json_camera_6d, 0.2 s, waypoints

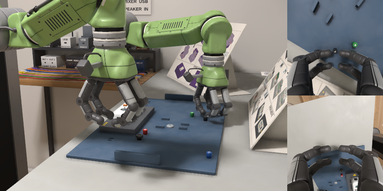R -60 55 668, 1 97 25, -90 -10 43, 17, tips 19 -17 131, 18 17 130, -18 17 130, -18 -17 130. L 195 59 1002, 1 97 25, -35 -23 91, 15, tips 19 16 131, 18 -16 131, -18 -15 131, -18 15 131. Base. Camera 331, -1 -97 -25
{"right": {"position": [-0.060, 0.055, 0.668], "rotation": [-0.437, 0.232, -0.869, -0.900, -0.100, 0.425], "gripper": 0.017, "thumb": [0.019, -0.017, 0.131], "index": [0.018, 0.017, 0.130], "middle": [-0.018, 0.017, 0.130], "ring": [-0.018, -0.017, 0.130]}, "left": {"position": [0.195, 0.059, 1.002], "rotation": [-0.938, 0.096, -0.333, -0.347, -0.232, 0.909], "gripper": 0.015, "thumb": [0.019, 0.016, 0.131], "index": [0.018, -0.016, 0.131], "middle": [-0.018, -0.015, 0.131], "ring": [-0.018, 0.015, 0.131]}, "base": [0.000, 0.000, 0.000]}

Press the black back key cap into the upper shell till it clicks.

{"right": {"position": [-0.060, 0.055, 0.668], "rotation": [-0.437, 0.232, -0.869, -0.900, -0.100, 0.425], "gripper": 0.017, "thumb": [0.019, -0.017, 0.130], "index": [0.018, 0.017, 0.130], "middle": [-0.018, 0.017, 0.131], "ring": [-0.018, -0.017, 0.130]}, "left": {"position": [0.194, 0.062, 1.002], "rotation": [-0.938, 0.096, -0.333, -0.347, -0.231, 0.909], "gripper": 0.015, "thumb": [0.019, 0.015, 0.131], "index": [0.018, -0.016, 0.131], "middle": [-0.018, -0.015, 0.131], "ring": [-0.018, 0.015, 0.131]}, "base": [0.000, 0.000, 0.000]}
